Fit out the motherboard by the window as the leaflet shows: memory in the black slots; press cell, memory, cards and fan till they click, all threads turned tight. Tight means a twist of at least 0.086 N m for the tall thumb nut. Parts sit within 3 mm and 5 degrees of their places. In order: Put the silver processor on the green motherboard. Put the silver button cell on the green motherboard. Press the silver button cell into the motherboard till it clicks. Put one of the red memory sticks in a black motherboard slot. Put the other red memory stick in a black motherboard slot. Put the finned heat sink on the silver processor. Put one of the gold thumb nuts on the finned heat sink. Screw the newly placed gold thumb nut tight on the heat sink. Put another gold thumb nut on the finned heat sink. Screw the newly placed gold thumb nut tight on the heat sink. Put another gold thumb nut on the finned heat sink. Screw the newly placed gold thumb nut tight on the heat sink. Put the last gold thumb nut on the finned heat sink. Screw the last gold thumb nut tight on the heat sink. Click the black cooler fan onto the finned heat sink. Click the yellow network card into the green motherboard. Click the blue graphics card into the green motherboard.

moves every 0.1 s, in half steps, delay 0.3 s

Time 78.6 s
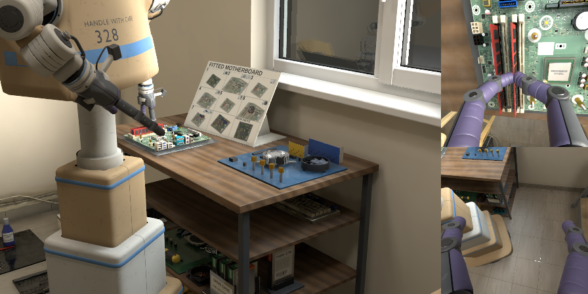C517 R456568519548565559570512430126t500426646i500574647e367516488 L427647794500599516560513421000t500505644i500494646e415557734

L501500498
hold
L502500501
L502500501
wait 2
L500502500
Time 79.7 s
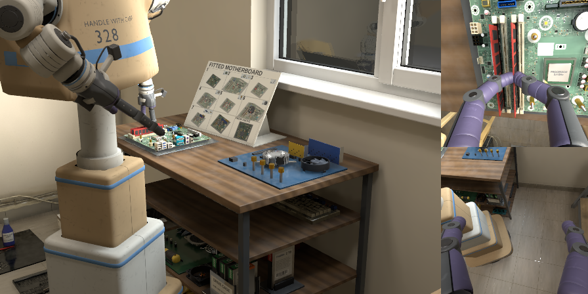C517 R456568518548565559570512430126t500426646i500574647e367516488 L427648794500599516560513421000t500505644i500494646e416558734

L499522502
Lt500472481i500542467
hold
L499512502
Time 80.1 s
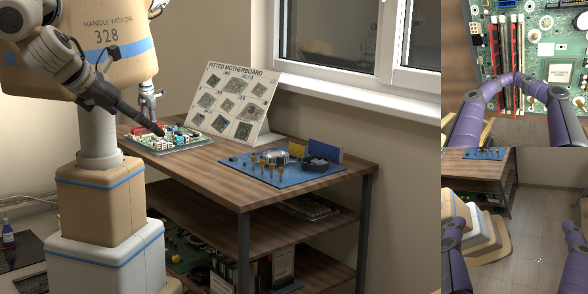C517 R456568518548565559570512430126t500426646i500574647e367516488 L427648794500599517560513421000t500505644i500494645e417558735

L500504500t500473482i500540469
L500496500
L500490500
L500488500i500541468
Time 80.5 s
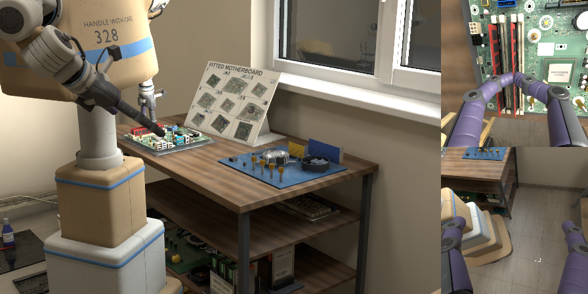C517 R456568518548565559570512430126t500426646i500574647e367516488 L427648794500599517560513421000t500505644i500494645e416558735

hold
hold
L500490500t500478486i500533477
Lt500492496i500513494
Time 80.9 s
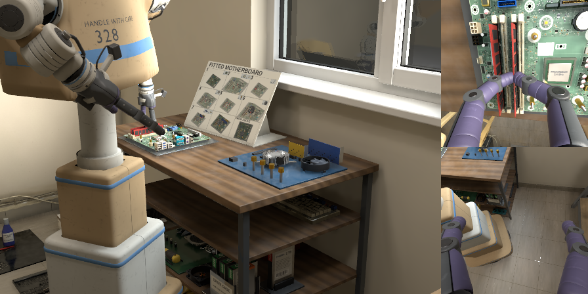C517 R456568519548565559570512430126t500426646i500574647e367516488 L427648794500599516560513421000t500505644i500494646e415558734

Lt500501500i500499500
Lt500503500i500497500
Lt500504499i500495499
hold
Lt500502500i500496500
Lt500502501
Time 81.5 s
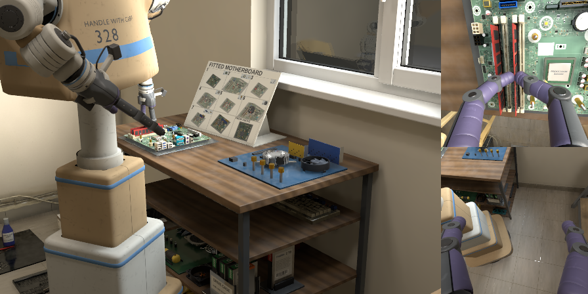C517 R456568519548565559570512430126t500426646i500574647e367516488 L427647795500599516560513421000t500508645i500492646e415557734

L501498498t500503502i500498501
L501488498
L501478498t500502501
L501470498i500499500
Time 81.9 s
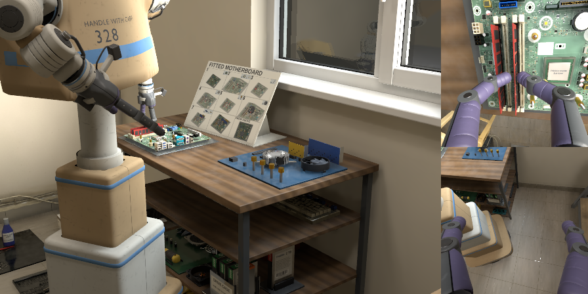C517 R456568519548565559570512430126t500426646i500574647e367516488 L427647794500599516560513421007t500512645i500488646e415557734

L501468496
L499476498
hold
hold
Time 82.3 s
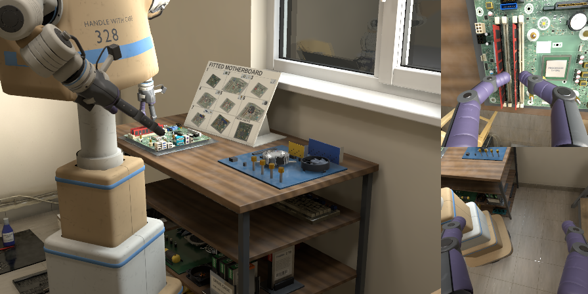C517 R456568519548565559570512430126t500426646i500574647e367516488 L427642794500599516560513421011t500514646i500487646e412556733

hold
L516496496503498497500t500506500i500494500
L532494490508496494500t500518500i500482500
L549490481513494491500t500529500i500471500
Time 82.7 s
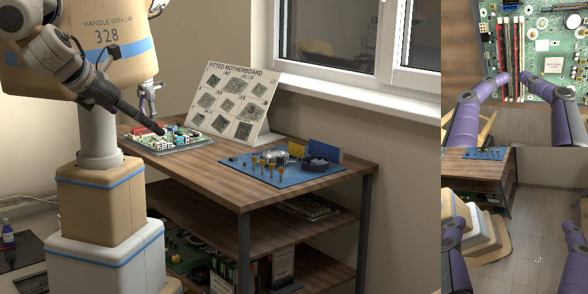C517 R456568519548565559570512430126t500426646i500574647e367516488 L427640794500599516560513421011t500514646i500486646e412556733

L563488474516494488500t500535500i500465500
L581490465516494486500t500527500i500471500
L592492460517494484500t500515499
L596494454515494485500
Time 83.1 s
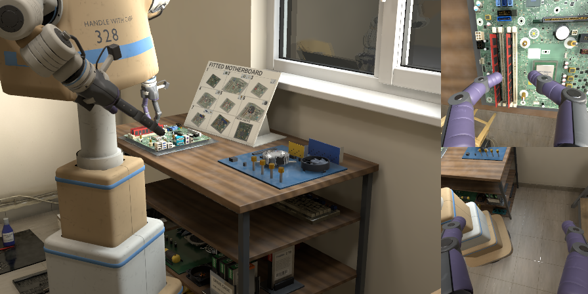C517 R456568519548565559570512430126t500426646i500574647e367516488 L433639792503598521563515424044t500532647i500471647e410559728

L597496451510494486500
L596496448508494488500
L594498446505494489500
L592498445505494491500
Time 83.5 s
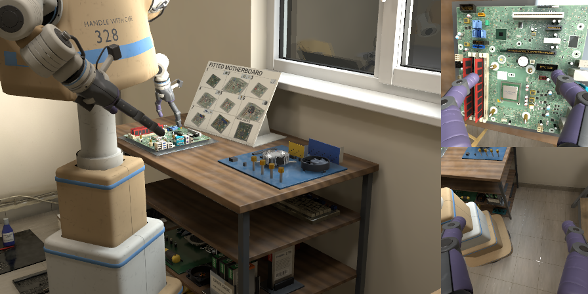C517 R456568518548565559570512430126t500426646i500574647e367516488 L454637782512593534568517429099t500558646i500442647e412571714

L593498443503492490500
L589498444500494492500
L590500440498494491500e534520483
L588500440498494493500e531514492
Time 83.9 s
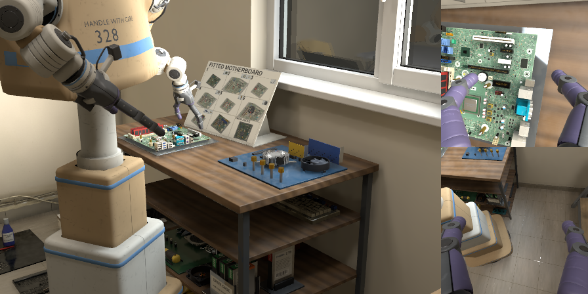C517 R456568518548565559570512430126t500426646i500574647e367516488 L474637771517591539573515433100t500558646i500442647e419579706

L588498440495492495500e535512500
L586498437493492496500e545512504
L584500437492492498500e549512502
L585500435492492498500
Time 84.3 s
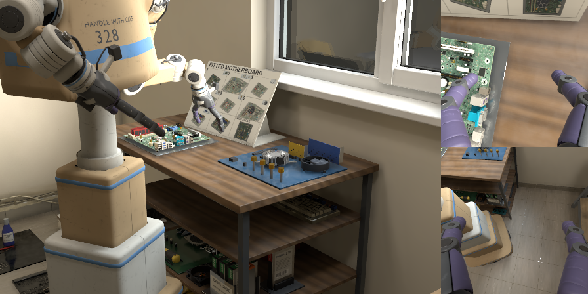C517 R456568518548565559570512430126t500426646i500574647e367516488 L493637758520590538577510437100t500558646i500442647e427582704

L581500434490492499500
L581500434487492501500
L582500430485490502500
L578500429485490502500
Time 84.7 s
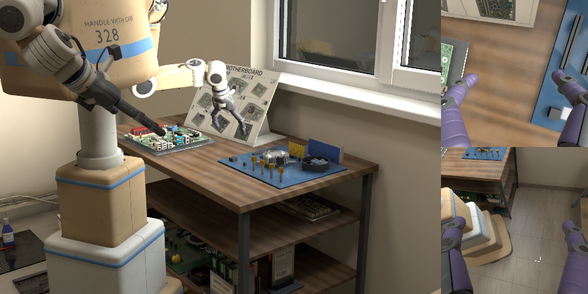C517 R456568518548565559570512430126t500426646i500574647e367516488 L511637744519592535581505442100t500558646i500442647e438584705

L576502430484490504500
L575504428482488505500
L571504426481488507500
L561506430481488509500
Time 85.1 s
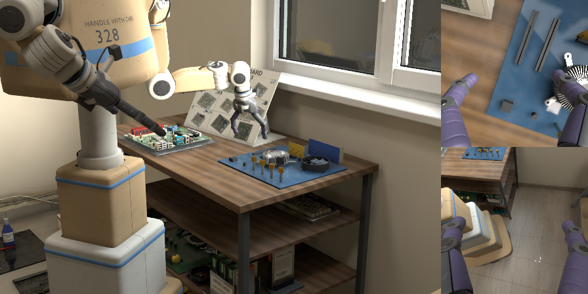C517 R456568518548565559570512430126t500426646i500574647e367515488 L528638728515595526585501447100t500558646i500442647e455586702

L547510443481488509500
L529514463486490506500
L516518480
L504512495496498499500
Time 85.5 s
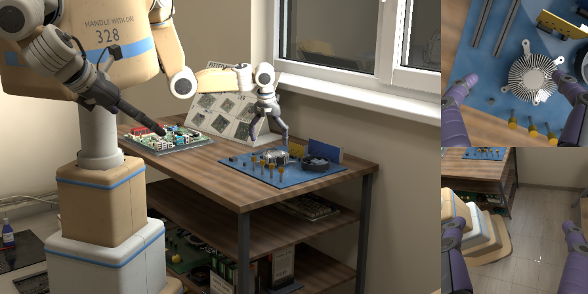C517 R456568518548565559570512430126t500426646i500574647e367515488 L542639713507599515589501455100t500558646i500442647e472583696

L500504500498500499500
hold
hold
hold
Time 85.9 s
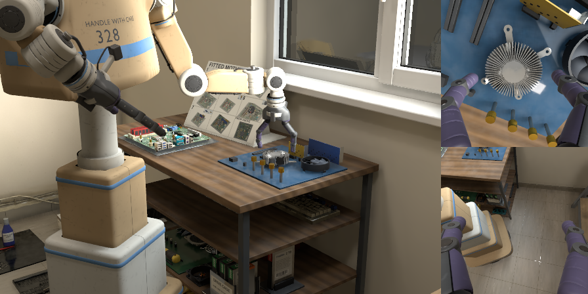C517 R456568518548565559570512430126t500426646i500574647e367515488 L545643709504599510591500459100t500558646i500442647e475582695

hold
hold
L495498503
hold
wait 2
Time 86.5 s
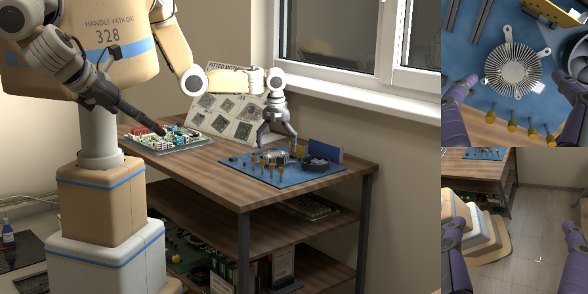C517 R456568518548565559570512430126t500426646i500574647e367515488 L545643709504599510591500458100t500558646i500442647e475582695

L498508501
L498518501
L496522501
L498520501
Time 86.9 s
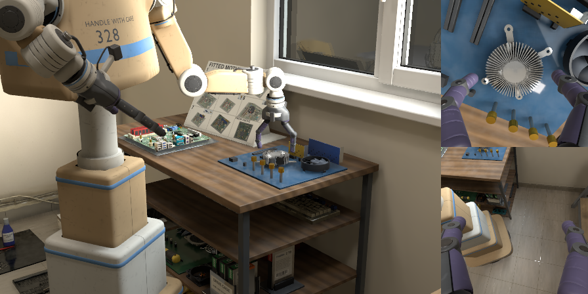C517 R456568518548565559570512430126t500426646i500574647e367515488 L545643709504599510591500458100t500558646i500442647e475582695

L498518501
L499514502
L499508502
hold
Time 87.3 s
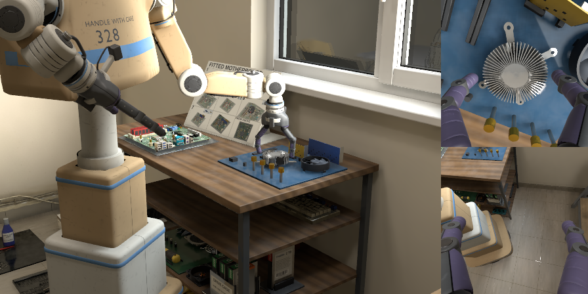C517 R456568518548565559570512430126t500426646i500574647e367515488 L544648709504599510591500458100t500558646i500442647e475582695

hold
L498498501
Lt500493500i500504500
hold
Lt500495500i500504500
Li500504500
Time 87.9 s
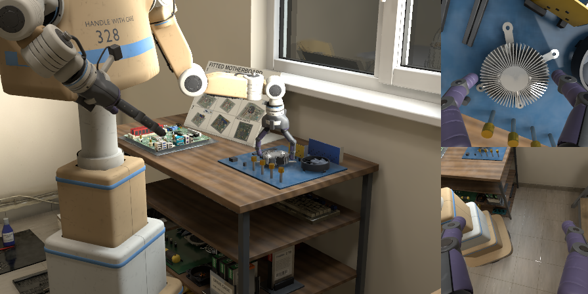C517 R456568518548565559570512430126t500426646i500574647e367515488 L544649709504599510591500458100t500558646i500442647e475582696

Lt500504500i500504500
Li500504500
Li500504500
Li500505500
Lt500495500i500503500
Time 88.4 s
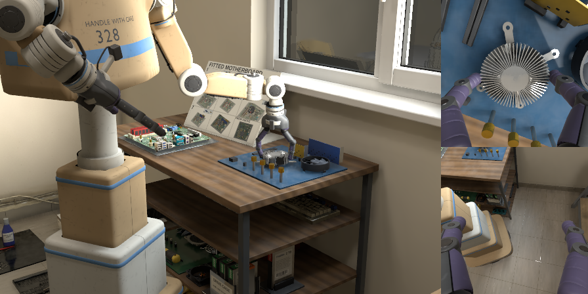C517 R456568518548565559570512430126t500426646i500574647e367515488 L544649709504599510591500458090t500556646i500449647e475582696

Lt500485500i500517499
Lt500475499i500532496
Lt500470497i500544491
hold
Lt500469496i500545490
hold
L499490502
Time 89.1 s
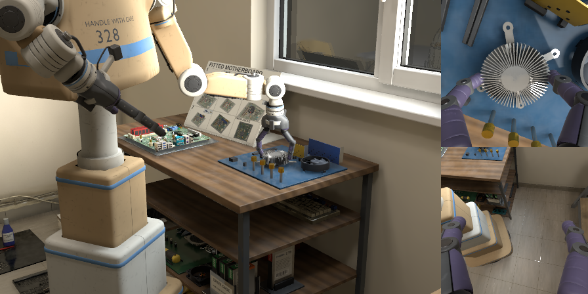C517 R456568518548565559570512430126t500426646i500574647e367515488 L544649709504599510591500458082t500551646i500452647e475582696

L499484502
L499478502
L498476501
L498468501
L498464501
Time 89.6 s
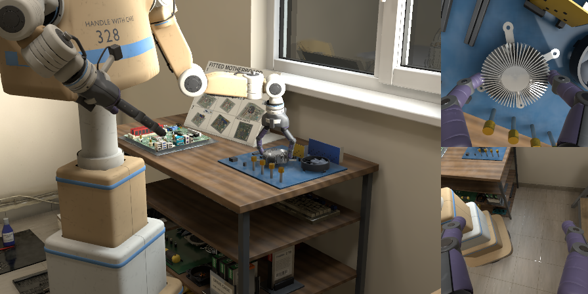C517 R456568518548565559570512430126t500426646i500574647e367515488 L545648709504599510591500458082t500551646i500452647e475582695

L499474502
hold
hold
L498496499
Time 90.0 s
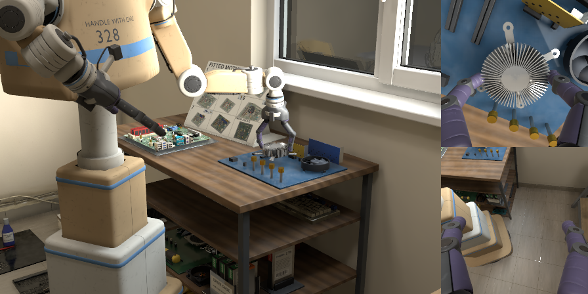C517 R456568518548565559570512430126t500426646i500574647e367515488 L544642709504599510591500458082t500551646i500452647e475583695

hold
L498496501
L488488507501496498500
L476476512505492497500
L459466520507488498500
L445458526509486496500
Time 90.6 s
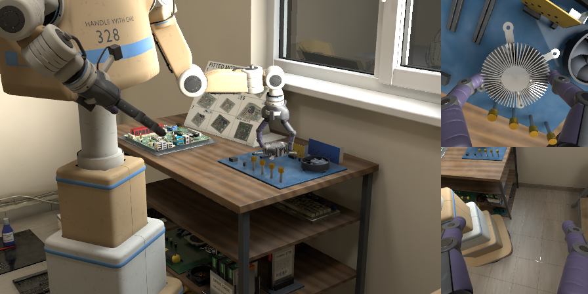C517 R456568518548565559570512430126t500426646i500574647e367515488 L544641709504599510591500458082t500551646i500452647e474583695

L427458538511486497500e432512528
L415462544511488497500
L409470551509492498500
L408478553508496502500
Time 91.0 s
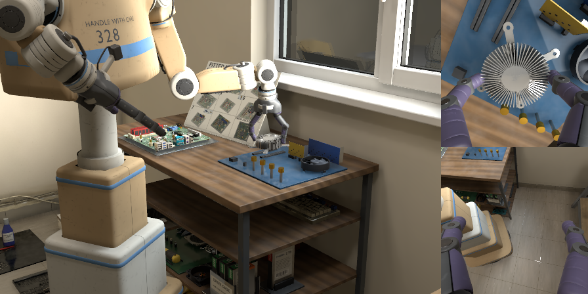C517 R456568518548565559570512430126t500426646i500574647e367515488 L537635713506599515594500465082t500551646i500452647e466585696

L407484557505500504500
L405488558503504503500
L405490558503506503500
L406490561501508504500
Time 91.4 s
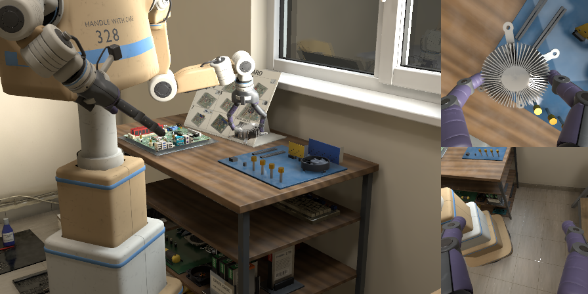C517 R456568518548565559570512430126t500426646i500574647e367515488 L516628724506597522596500471082t500551646i500452647e445586700

L407492563500510506500e475502449
L407494563498512506500e492502448
L409496564498512506500e508504458
L409496566498512506500e522504475
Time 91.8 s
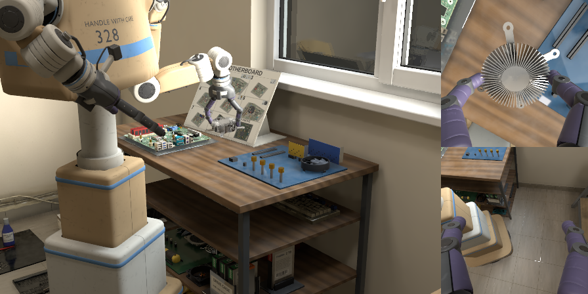C517 R456568518548565559570512430126t500426646i500574647e367516488 L496626737506597522594502466082t500551646i500452647e435587691

L408498568496512505500e529504492
L409498566496510505500e532504511
L411502566495508505500e529502529
L410504568495506505500e525500544
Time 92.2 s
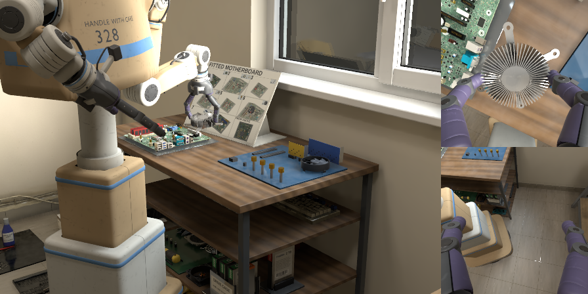C517 R456568518548565559570512430126t500426646i500574647e367516488 L477626750505598520591504458082t500551646i500452647e440588684

L414508569495504503500
L412514569493500502500
L414522569494496500500
L421530565494492500500
